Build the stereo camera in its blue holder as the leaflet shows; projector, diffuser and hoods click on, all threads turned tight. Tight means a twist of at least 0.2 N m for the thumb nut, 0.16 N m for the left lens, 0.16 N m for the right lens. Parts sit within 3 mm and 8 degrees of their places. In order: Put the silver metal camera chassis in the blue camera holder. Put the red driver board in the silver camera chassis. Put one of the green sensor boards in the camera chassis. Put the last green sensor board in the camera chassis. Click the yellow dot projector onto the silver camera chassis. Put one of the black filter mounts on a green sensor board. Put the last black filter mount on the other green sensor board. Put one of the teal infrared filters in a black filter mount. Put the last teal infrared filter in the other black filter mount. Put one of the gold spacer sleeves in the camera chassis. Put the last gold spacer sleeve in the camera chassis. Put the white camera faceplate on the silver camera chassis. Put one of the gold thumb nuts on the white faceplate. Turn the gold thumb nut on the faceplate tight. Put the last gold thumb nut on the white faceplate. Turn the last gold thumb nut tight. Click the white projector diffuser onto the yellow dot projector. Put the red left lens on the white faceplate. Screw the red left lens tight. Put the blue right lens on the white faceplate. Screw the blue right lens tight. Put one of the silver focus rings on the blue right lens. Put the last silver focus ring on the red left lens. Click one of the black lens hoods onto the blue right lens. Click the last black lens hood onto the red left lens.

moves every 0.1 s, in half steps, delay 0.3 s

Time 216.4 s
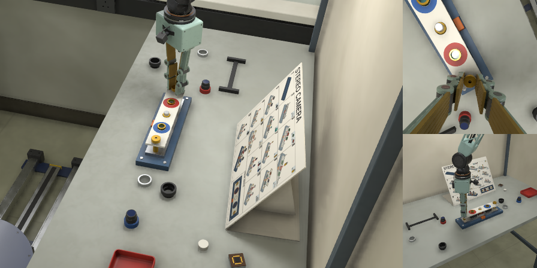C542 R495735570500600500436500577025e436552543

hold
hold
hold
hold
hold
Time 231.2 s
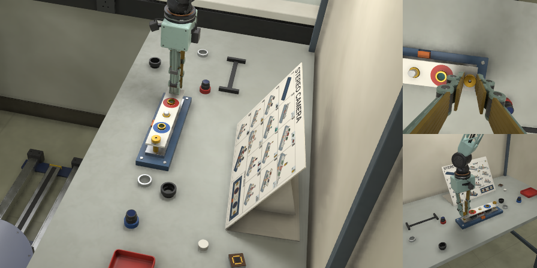C542 R495735570500600500527500596025e436552543

R500500500500584500500
R500500500500584500500
R500500500500584500500
R501500501500584500500
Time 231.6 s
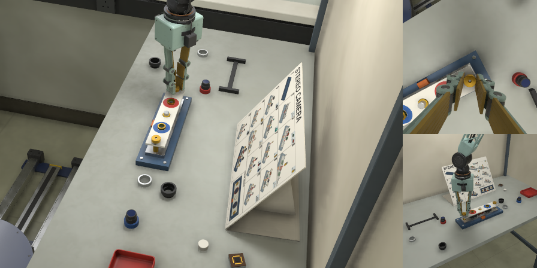C542 R495735570500600500573500568025e436552543

R501500501500584500500
R501500501500584500500
R501500501500584500500
R501500501500584500500
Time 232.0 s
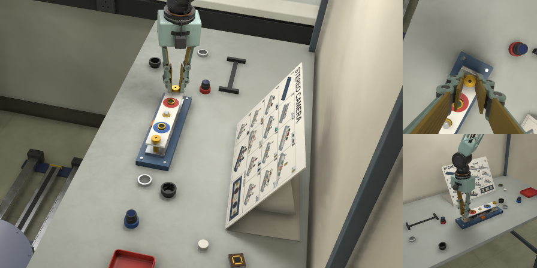C542 R495735570500600500600500506025e436552543

R501500501500582500500
R501498501500564500500
R501498501500544500500
R501498501500532500500
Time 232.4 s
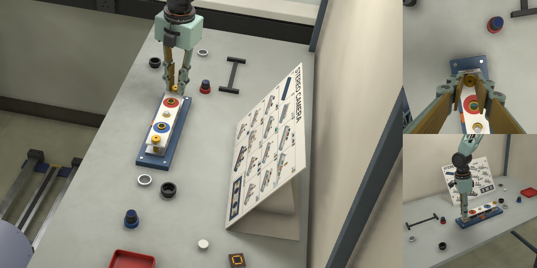C542 R495735570500600500585500448025e436552543

R501498501500528500500
R501498501501526499500
R501498501501526499500
R501498501500528500500
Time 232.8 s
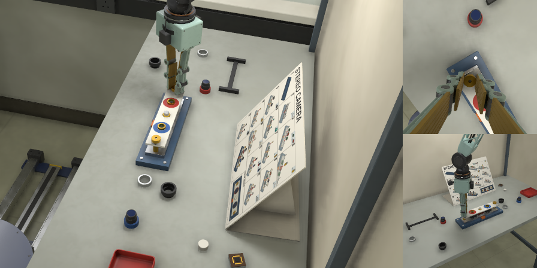C542 R495735570499600500564500423025e436552543

R501498501500528500500
R501498501500544500500
R501498501501566499500
R501498501500580500500
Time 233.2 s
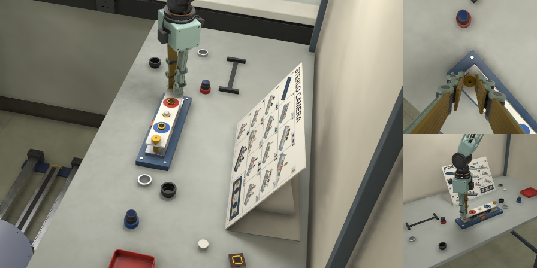C542 R495735571499600500547500412025e436552543

R501498501500584500500
R501498501500584500500
R501498501500584500500
R501498501500582500500
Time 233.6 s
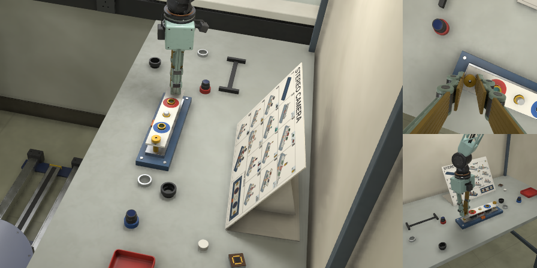C542 R495735571499600500501500400025e436552543

R503498500500582500500
R503498500500584500500
R501498499499584499500
R500498500499584499500
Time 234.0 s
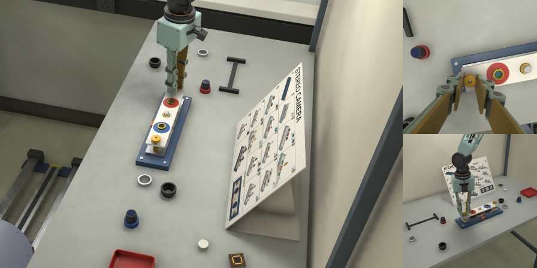C542 R495735571499600500443500418025e436552543

R500498500500584500500
R500498500501586501500
R500498500500578500500
R500498500500558500500
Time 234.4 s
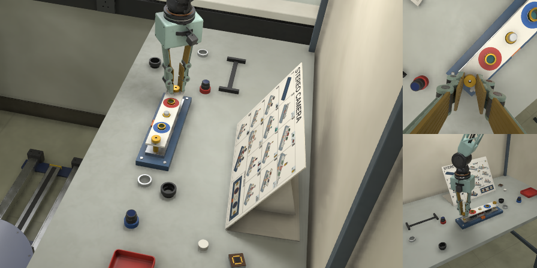C542 R495735571500600499406500465025e436552544

R500498500500538500500
R500500500500492500500
hold
hold
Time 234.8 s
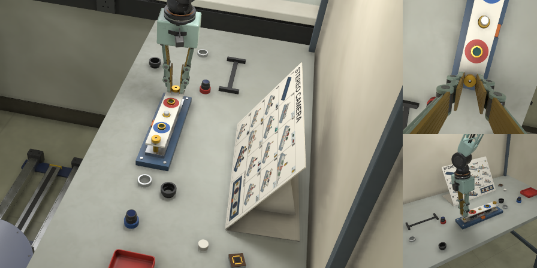C542 R495735571500600500400500510025e436552543

hold
hold
R500500500500500500511
hold
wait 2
